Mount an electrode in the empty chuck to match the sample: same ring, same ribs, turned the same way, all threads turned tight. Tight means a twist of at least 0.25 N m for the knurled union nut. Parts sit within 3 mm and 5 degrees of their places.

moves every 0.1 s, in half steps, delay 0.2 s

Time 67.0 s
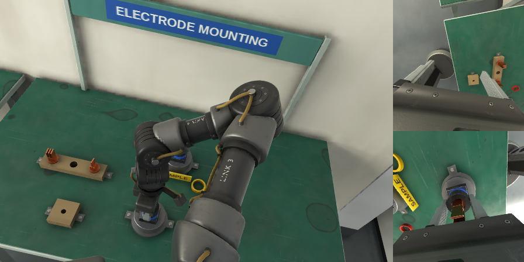C550 R497706346500600500459500409049e549606356 L374663338500600500552500585110e329574301

hold
R500498500500506500500
hold
hold
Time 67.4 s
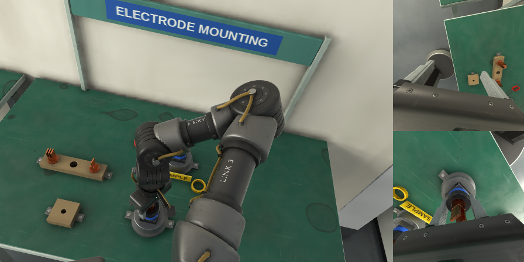C550 R497706346500600500435500424049e549606356 L375663338500600500552500585110e329574300

hold
hold
hold
R500496498
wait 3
R500496498500534500500
R500496498500560500500
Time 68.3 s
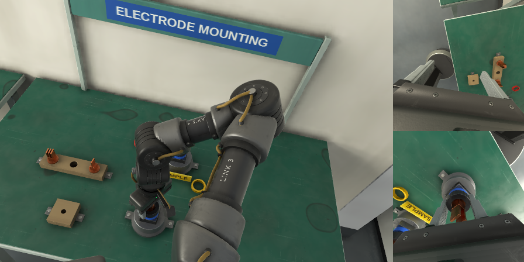C550 R497706346500600500435500424049e549606356 L375663338500600500552500585110e329574300

R500496498500546500500
hold
hold
hold
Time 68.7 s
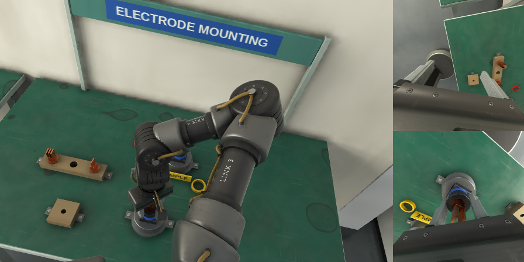C550 R497706346500600500417500444050e549606356 L374663338500600500552500585110e329574300

R500498500500504500520
hold
hold
hold
hold
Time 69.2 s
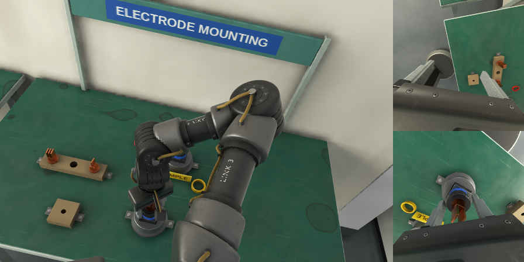C550 R497706346500600501416500445070e549606356 L374663338500600500552500585110e329574300

hold
R500488500500498500500
R500470498500494500500
R500448498500492500500
R500432500500490500500
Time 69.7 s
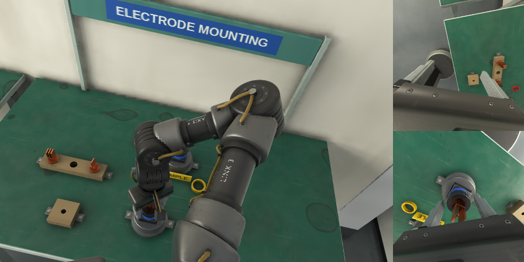C550 R497704346500600500417500445070e549604356 L375663338500600500552500585110e329574300

R500422500500486500500e510434476
R498412500500484500500e512430472
R500412500500484500500e514432468
R500422498500486500500
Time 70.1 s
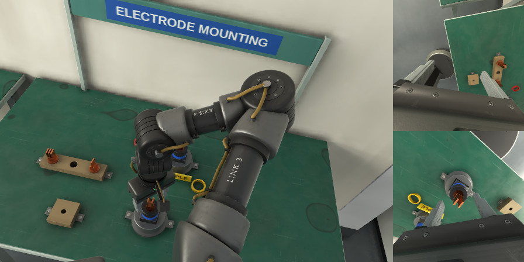C550 R497689346499600501422500437070e552591351 L375663338500600500552500585110e329574300

R500436500500490500500
R500448500498492498500
R500466500498494498500
R500486500
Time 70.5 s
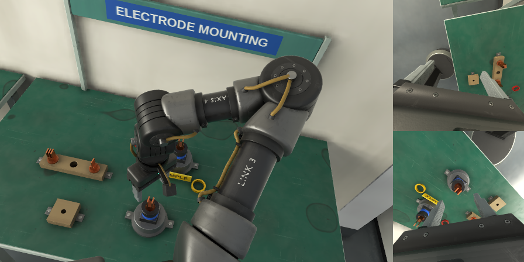C550 R497673346499600501428500431070e555580345 L374663338500600500552500585110e329574301

hold
hold
R500500500
hold
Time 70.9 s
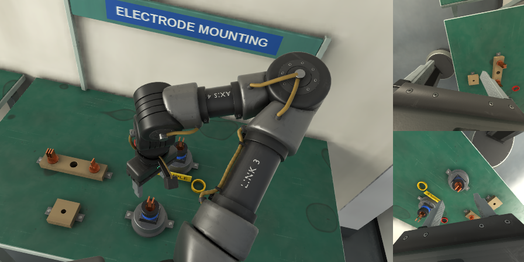C550 R497670346500600500429500429070e555579344 L374663338500600500552500585110e329574301

hold
hold
hold
hold
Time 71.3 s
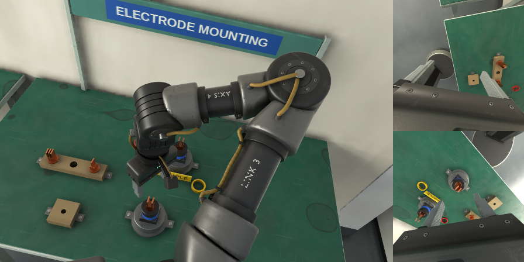C550 R497670346500600500429500429070e555579344 L374663338500600500552500585110e329574301

hold
hold
hold
hold
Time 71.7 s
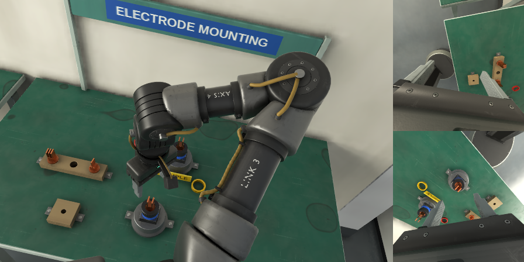C550 R497670346500600500429500429070e555579344 L374663338500600500552500585110e329574301

done
